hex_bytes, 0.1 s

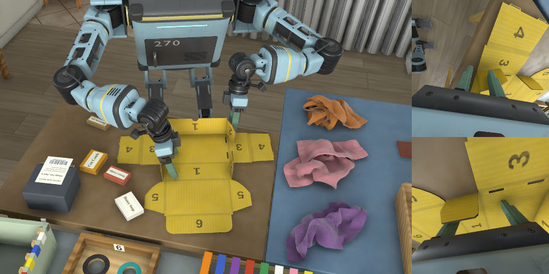R -75 1016 924, 26 97 1, -5 0 100, 90. L 114 991 1079, -9 97 -24, 9 -24 -97, 34. Camera 1033, 2 70 72, 100 -2 0

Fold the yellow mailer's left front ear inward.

8008008008008008002F17B880680C800800800AC5
